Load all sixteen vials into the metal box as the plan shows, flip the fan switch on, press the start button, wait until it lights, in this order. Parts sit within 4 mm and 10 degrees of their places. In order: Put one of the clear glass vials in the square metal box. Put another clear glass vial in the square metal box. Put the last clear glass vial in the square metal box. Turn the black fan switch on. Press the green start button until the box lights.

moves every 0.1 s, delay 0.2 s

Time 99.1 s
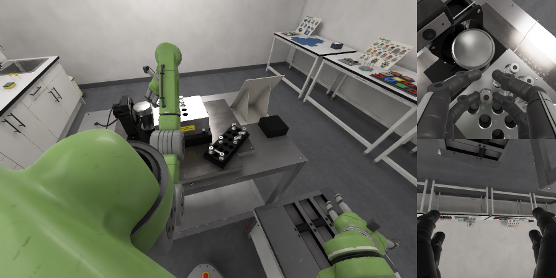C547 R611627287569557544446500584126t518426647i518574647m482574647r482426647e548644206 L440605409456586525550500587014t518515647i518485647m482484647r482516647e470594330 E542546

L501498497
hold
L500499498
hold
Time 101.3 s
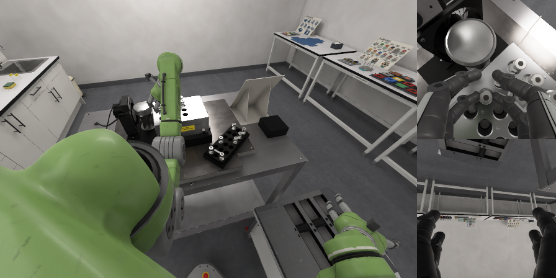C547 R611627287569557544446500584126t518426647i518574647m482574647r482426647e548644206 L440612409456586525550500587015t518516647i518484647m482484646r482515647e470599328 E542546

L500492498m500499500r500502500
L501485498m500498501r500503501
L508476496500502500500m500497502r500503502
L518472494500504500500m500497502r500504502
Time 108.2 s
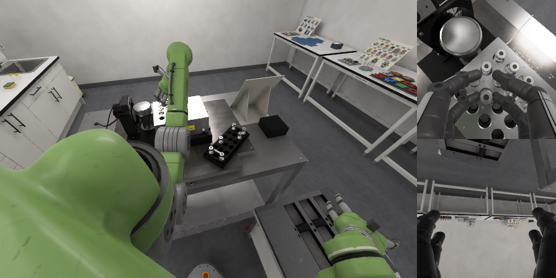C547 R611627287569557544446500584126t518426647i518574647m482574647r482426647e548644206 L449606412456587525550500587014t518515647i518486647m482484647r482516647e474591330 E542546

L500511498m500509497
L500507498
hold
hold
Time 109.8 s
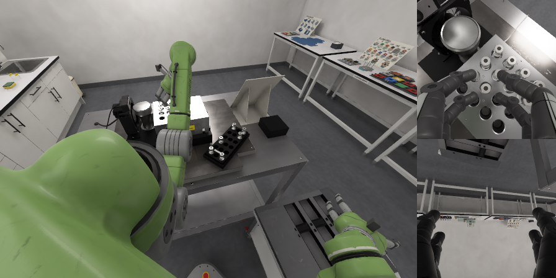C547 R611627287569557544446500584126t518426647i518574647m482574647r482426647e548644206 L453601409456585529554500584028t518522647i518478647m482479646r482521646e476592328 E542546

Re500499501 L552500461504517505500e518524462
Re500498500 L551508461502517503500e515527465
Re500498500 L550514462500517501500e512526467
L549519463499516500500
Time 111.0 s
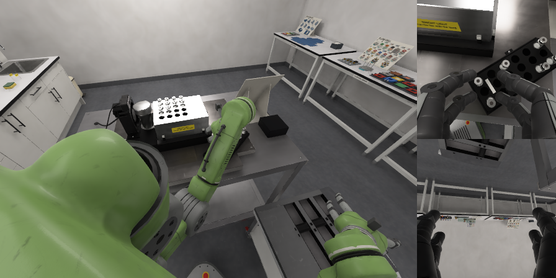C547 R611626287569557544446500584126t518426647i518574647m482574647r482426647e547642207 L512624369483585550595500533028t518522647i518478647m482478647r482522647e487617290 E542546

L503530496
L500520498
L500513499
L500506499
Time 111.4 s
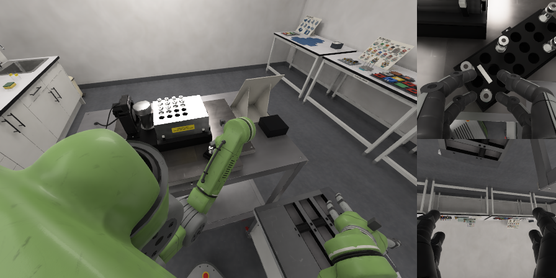C547 R611626287569557544446500584126t518426647i518574647m482574647r482426647e547642206 L515639366486587548596500528028t518522647i518478647m482478647r482522647e485626285 E542546

L500502499
hold
hold
hold
hold
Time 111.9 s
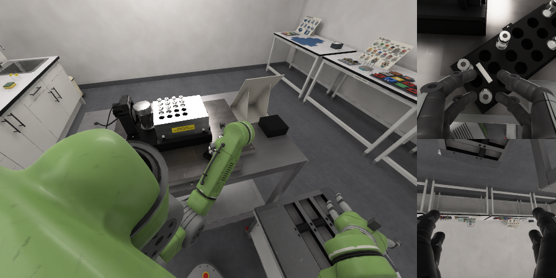C547 R611626287569557544446500584126t518426647i518574647m482574647r482426647e547642207 L515642367486587548596500528028t518522647i518478647m482478647r482522647e484628285 E542546

L498500499
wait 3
Lt500494500i500506500m500505500r500495500
hold
Lm500505500r500495500
Li500502499m500502499r500498499
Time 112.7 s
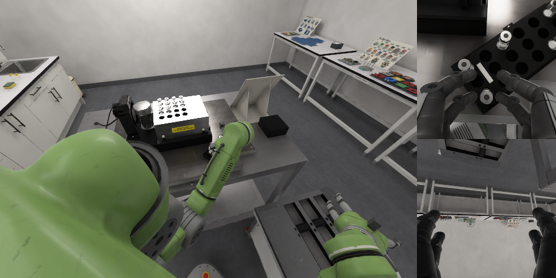C547 R611626287569557544446500584126t518426647i518574647m482574647r482426647e547642207 L515642367486587548596500528026t518521647i518479647m482479647r482522647e484628284 E542546

Lt500496498i500506498m500505498r500494498
hold
L499496500m500505499r500495499
L499491499t500499500
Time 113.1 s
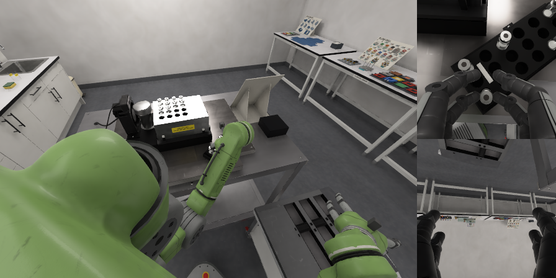C547 R611626287569557544446500584126t518426647i518574647m482574647r482426647e547642207 L515642367486587548596500528015t518516646i518484646m482483646r482517646e484628284 E542546

L499483499
L500476499
L498466501501499500500
L494456503501498500500
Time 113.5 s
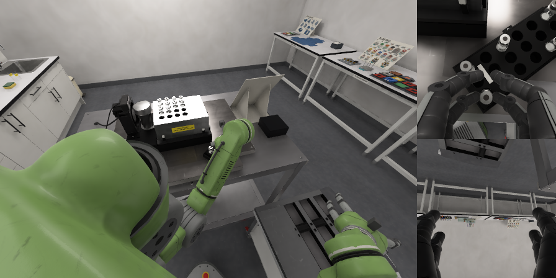C547 R611626287569557544446500584126t518426647i518574647m482574647r482426647e547642206 L515639367486587548596500528008t518513645i518489645m482484646r482516646e485626285 E542546

L486451510503495501500t500502501i500496501m500501500r500498500
L477451518505491502500
L469456525506488502500t500502501
L463463530506485503500i500499501m500502500r500497500e505482525
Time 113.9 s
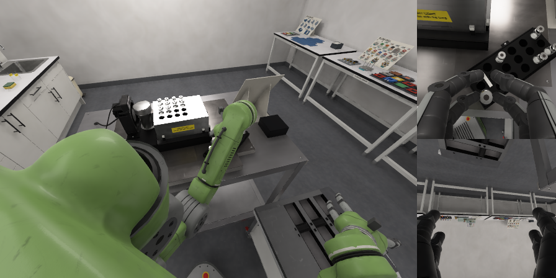C547 R611626287569557544446500584126t518426647i518574647m482574647r482426647e547642207 L512622369484586549595500531009t518513646i518488645m482484646r482517646e487616289 E542546

L459470534506484503500m500503500
L457476536505483503500
L455481538503482502500r500496499
L454485539501482500500m500504500
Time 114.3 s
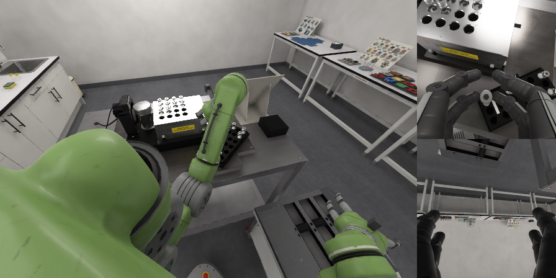C547 R611626287569557544446500584126t518426647i518574647m482574647r482426647e547642207 L497606382471581551587500550014t518515646i518485646m482483647r482517647e489607300 E542546

L454489539499482499500m500504499
L453493539498483497500
L456497536498484496500r500495498
L462501531498486495500m500504498
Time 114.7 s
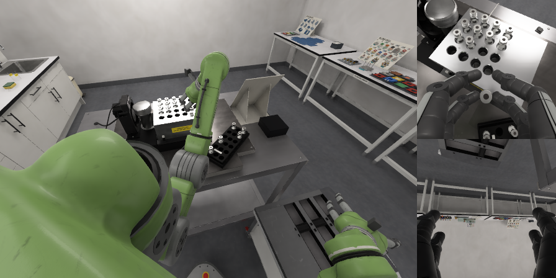C547 R611626287569557544446500584126t518426647i518574647m482574647r482426647e547642206 L478599398458581541571501571013t518515646i518485646m482484648r482516647e487598315 E542546

L470505524498489495500m500505498
L478507517499492496500
L486508510499495498500r500495498
L494509505500498499500
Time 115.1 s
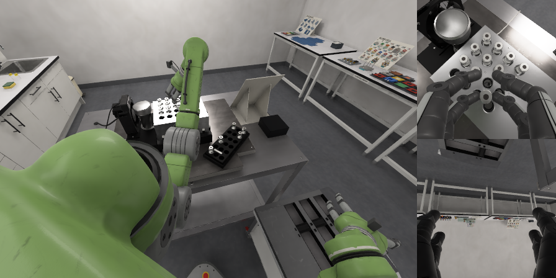C547 R611626287569557544446500584126t518426647i518574647m482574647r482426647e548642206 L462600411456585528554501584013t518515646i518485646m482484647r482516647e481590330 E542546

L498508501m500506498
hold
Lr500494498
hold
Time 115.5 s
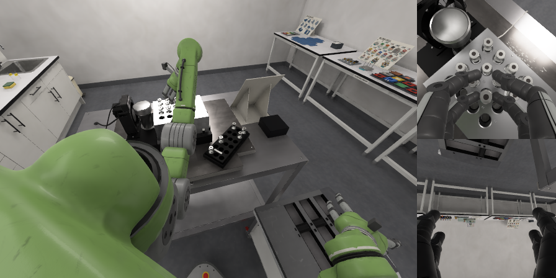C547 R611626287569557544446500584126t518426647i518574647m482574647r482426647e548642206 L458604414457587525550500587013t518515646i518485646m482484647r482516647e479590333 E542546

Lm500506498
Lm500507498
hold
L501498498m500507497
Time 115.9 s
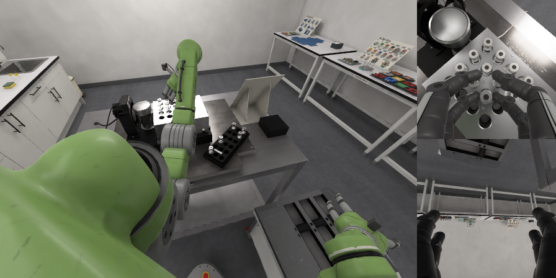C547 R611626287569557544446500584126t518426647i518574647m482574647r482426647e548642206 L458604414457586525550500586013t518515646i518485646m482484647r482516647e479591333 E542546

L502498497
Lr500493497
L500499498
Lm500507498
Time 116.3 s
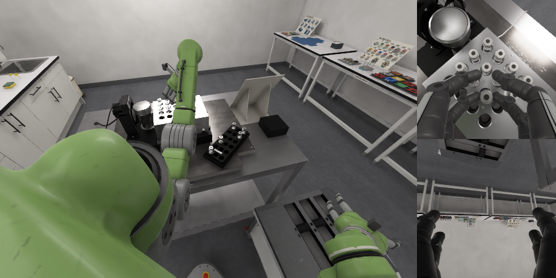C547 R611626287569557544446500584126t518426647i518574647m482574647r482426647e548642206 L458604414457586525550500586013t518515646i518485646m482485646r482516647e479591333 E542546

hold
hold
L500503498r500492498
L500507498
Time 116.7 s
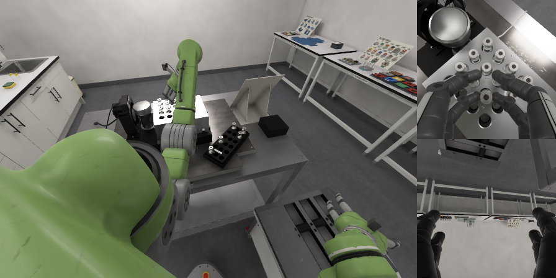C547 R611626287569557544446500584126t518426647i518574647m482574647r482426647e548642206 L458604414457586525550500586013t518515646i518485646m482484647r482516646e479591333 E542546

L500511498m500508498
L500512498
L500512498
L500510498m500508497
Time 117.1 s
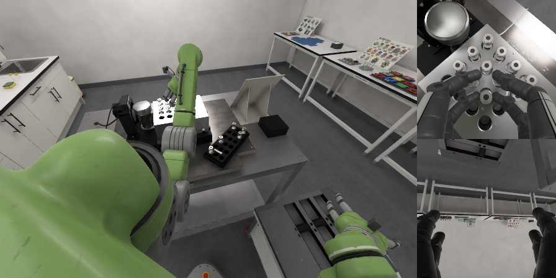C547 R611626287569557544446500584126t518426647i518574647m482574647r482426647e548642206 L458608414457587525550500586013t518515646i518485646m482484647r482516647e479593333 E542546

L500505498
Lm500509497
Lr500491497
hold
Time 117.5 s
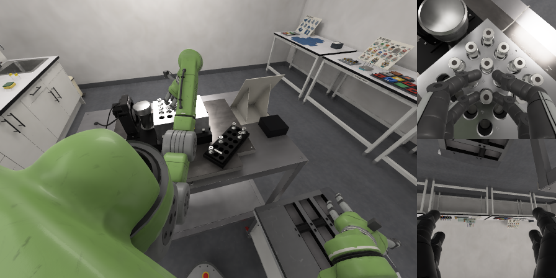C547 R611626287569557544446500584126t518426647i518574647m482574647r482426647e548642206 L458611414457586525550500586013t518515646i518485646m482485647r482516647e479596332 E542546

Lt500503500i500497500m500506497r500494497
L500498498t500507500i500493500m500500497r500499497
Lm500499497r500500497
L500497498m500498498r500501498
L500496498m500498499r500502499
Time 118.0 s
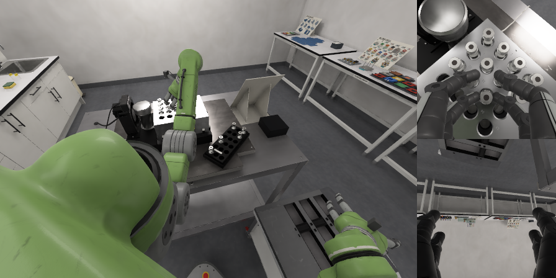C547 R611626287569557544446500584126t518426647i518574647m482574647r482426647e548642206 L458611414457587525550500586021t518519647i518482646m482484645r482516646e479596332 E542546

L500492498m500498500r500503500
L501486498m500497502r500504502
L507477499500501500500m500497502
L516472499500504500500m500497502r500503502
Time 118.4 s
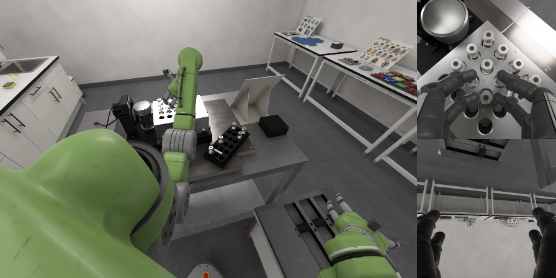C547 R611626287569557544446500584126t518426647i518574647m482574647r482426647e548642206 L458609414457586525550500586027t518522646i518478647m482481644r482519644e479595332 E542546

L532474499500509500500
L546482500500513500500
L556491501500516500500
L561499501500518499500
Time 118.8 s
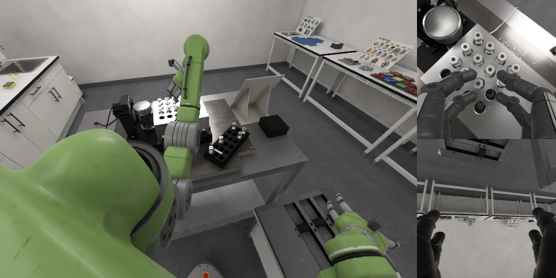C547 R611626287569557544446500584126t518426647i518574647m482574647r482426647e548642206 L468599415459587529558500582027t518522646i518478647m482478646r482522647e482588333 E542546

L562507501500518499500
L560513501500517500500
L558519501501517500500
L557523501501517499500
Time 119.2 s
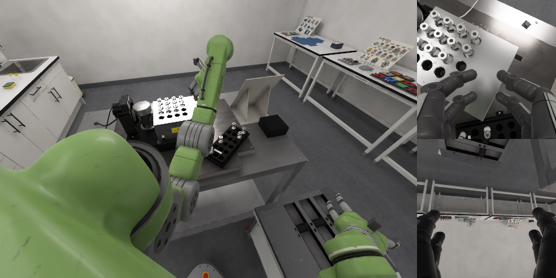C547 R611626287569557544446500584126t518426647i518574647m482574647r482426647e547642206 L493600416467587538576500565027t518522646i518478647m482478646r482522647e492588332 E542546

L555528501500516499500
L552532501500515499500
L547539500501514499500
L541544500501513499500
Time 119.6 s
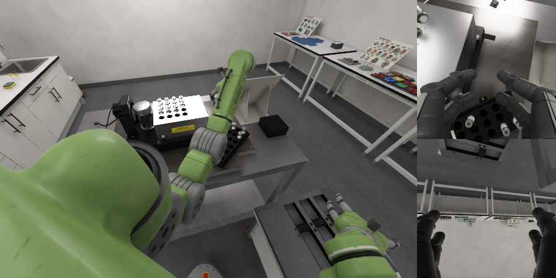C547 R611626287569557544446500584126t518426647i518574647m482574647r482426647e547642206 L517611418477587544589501545027t518522646i518478647m482478646r482522647e501594330 E542546

L529546500501509499500
L519544499501506499500
L508537499
L502528499
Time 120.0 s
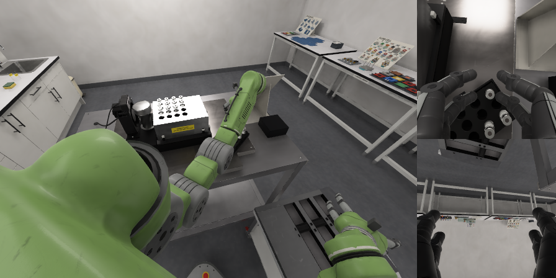C547 R611626287569557544446500584126t518426647i518574647m482574647r482426647e547642206 L533629419484587547595500531027t518522646i518478647m482478646r482522647e506603327 E542546

L499520499500501500500
L499513498
L499506498
hold
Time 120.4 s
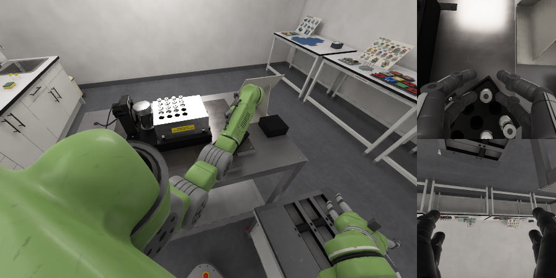C547 R611626287569557544446500584126t518426647i518574647m482574647r482426647e547642206 L535641419485587548596500528027t518522646i518478647m482478646r482522647e506609325 E542546

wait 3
L499499499
L499499500
hold
L499499499
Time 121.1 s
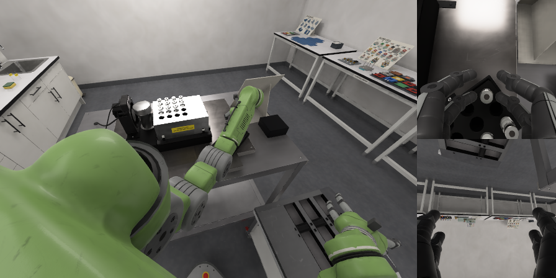C547 R611626287569557544446500584126t518426647i518574647m482574647r482426647e547642206 L534642419486587548596500528027t518522646i518478647m482478646r482522647e506610325 E542546

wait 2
Lt500495500i500505500m500505500r500495500
L500499498
Li500505500r500495500
Lt500499500i500502500m500501500r500498500
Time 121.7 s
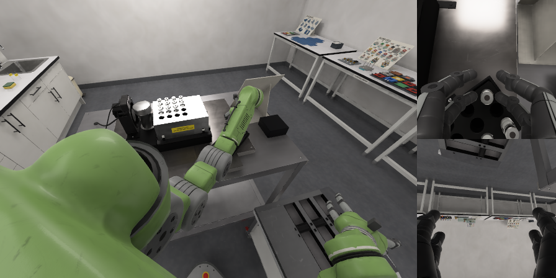C547 R611626287569557544446500584126t518426647i518574647m482574647r482426647e547642206 L534642419486587548596500528023t518519646i518480647m482480647r482520647e505610325 E542546

Lt500497499i500505498m500505498r500494498
Lt500497499
Lt500497499
Lm500504499
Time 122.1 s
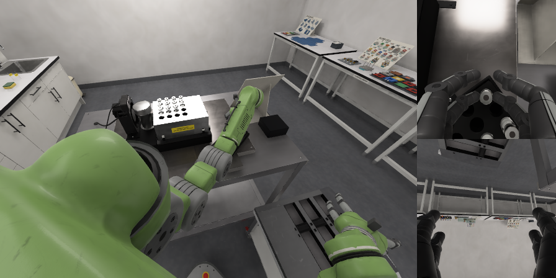C547 R611626287569557544446500584126t518426647i518574647m482574647r482426647e547642206 L534642419486587548596500528015t518516646i518485646m482483646r482516646e505610325 E542546

Li500501500
hold
hold
hold
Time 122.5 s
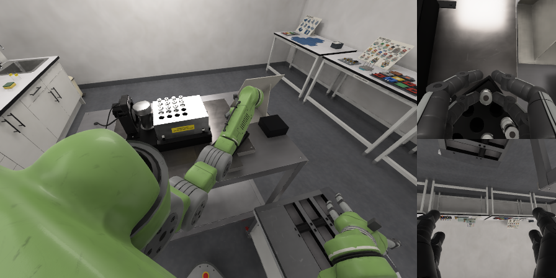C547 R611626287569557544446500584126t518426647i518574647m482574647r482426647e547642206 L534642419486587548596500528010t518514645i518487645m482484646r482516646e506610325 E542546

L500495499
L500490499
L499481498
L499473498
L496463498500499500500
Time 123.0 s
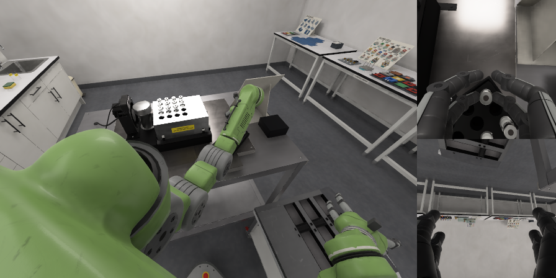C547 R611626287569557544446500584126t518426647i518574647m482574647r482426647e547642206 L534639419486587548596500528010t518514645i518488645m482484646r482516646e506609325 E542546

L490452499500497500500
L479447499500493500500
L466448498500488500500
L454455498500485500500
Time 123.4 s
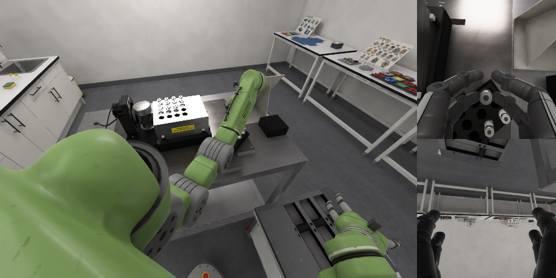C547 R611626287569557544446500584126t518426647i518574647m482574647r482426647e547642206 L531623419485586548595500531010t518514645i518488645m482484646r482516646e506602327 E542546

L446463498500483500500
L441471498499481500500
L438477498499479500500
L436483498499479501500
